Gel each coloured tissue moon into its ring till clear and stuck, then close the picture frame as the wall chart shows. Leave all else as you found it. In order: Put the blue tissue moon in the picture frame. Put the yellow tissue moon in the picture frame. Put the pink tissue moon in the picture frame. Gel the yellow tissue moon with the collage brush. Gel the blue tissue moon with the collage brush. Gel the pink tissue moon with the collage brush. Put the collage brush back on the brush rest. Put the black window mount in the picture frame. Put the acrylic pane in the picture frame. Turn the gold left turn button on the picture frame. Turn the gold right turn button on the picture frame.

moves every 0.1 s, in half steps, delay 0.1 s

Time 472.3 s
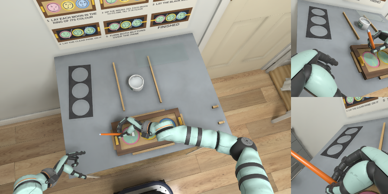C568 R482721296420544459461515591002t511519606i517533595m505533592e596688273 L451713264584554495519461410061t513511603i513411604m505463563e391669177

hold
hold
hold
R509510500502500499500
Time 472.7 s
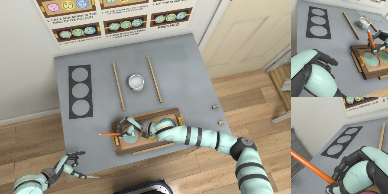C568 R482721296420544459461515591002t511519606i517533595m505533592e596688273 L451713264584554495519461410061t513511603i513411604m505463563e391669177

R516522501
R520518504
R521508505
R509502509
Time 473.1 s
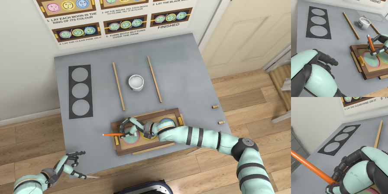C568 R485725298421545459461514591002t511519606i517533595m505533592e598687272 L451713264584554495519461410061t513511603i513411604m505463563e391669177

R495502512
R485500514
R480496514
R477496512
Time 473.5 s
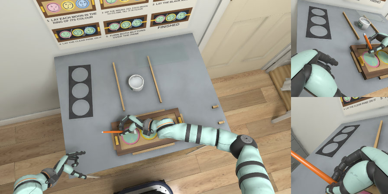C568 R483726300421545459461514591002t511519606i517533595m505533592e595686274 L451713264584554495519461410061t513511603i513411604m505463563e391669177

R475496508
R473496504
R472498498
R474498493
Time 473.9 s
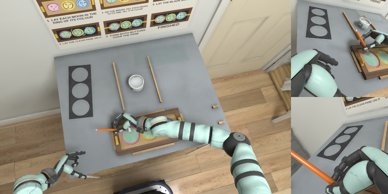C568 R476726302421545459461514591002t511519606i517533595m505533592e588685276 L451713264584554495519461410061t513511603i513411604m505463563e391669177

R476496487
R478496482
R482496478
R485496474
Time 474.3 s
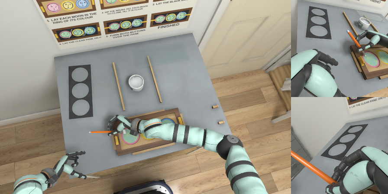C568 R470726299421545459461514591002t511519606i517533595m505533592e584690274 L451714264584554495519461410061t513511603i513411604m505463563e391669177

R489498474
R493494477
R497490481
R500482491e501496502
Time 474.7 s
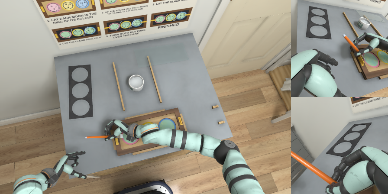C568 R468725294421545459461514591002t511519606i517533595m505533592e583693271 L451713264584554495519461410061t513511603i513411604m505463563e391669177

R505476497e506488508
R527482505
R551494508
R563500509
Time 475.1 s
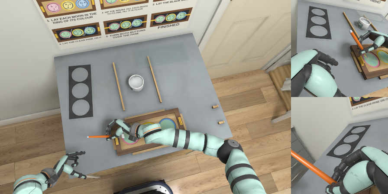C568 R474722295421545459461514591002t511519606i517533595m505533592e589691271 L451714264584554495519461410061t513511603i513411604m505463563e392669177

R563504509
R549508509
R532510506
R521510501
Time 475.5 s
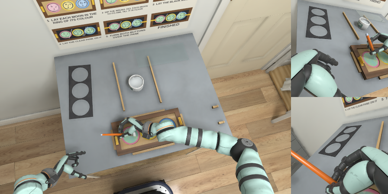C568 R484724297421545459461514591002t511519606i517533595m505533592e596689272 L451713264584554495519461410061t513511603i513411604m505463563e392669177

R512506496
R505500487
R496498475
R490498471
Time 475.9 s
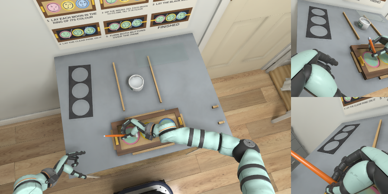C568 R485726294421545459461514591002t511519606i517533595m505533592e599690270 L451713264584554495519461410061t513511603i513411604m505463563e391669177

R487496473
R481498476
R479498479
R475498486
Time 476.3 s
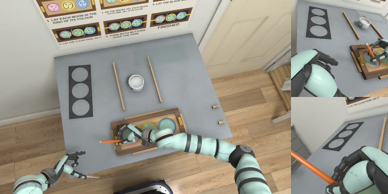C568 R481726290421545459461514591002t511519606i517533595m505533592e597694267 L451713264584554495519461410061t513511603i513411604m505463563e392669177

R472496489
R473496495
R474496502
R474496506
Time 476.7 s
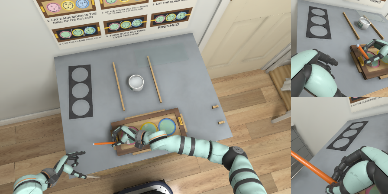C568 R474726289421545459461514591002t511519606i517533595m505533592e589697266 L451713264584554495519461410061t513511603i513411604m505463563e392669177

R476498510
R483496511
R489490510
R497480504
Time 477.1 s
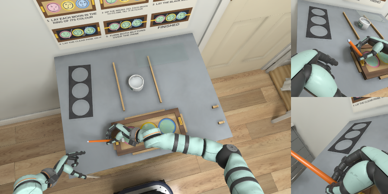C568 R470725291421545459461514591002t511519606i517533595m505533592e585696268 L451714264584554495519461410061t513511603i513411604m505463563e392669177

R502474499
R504480498
hold
hold
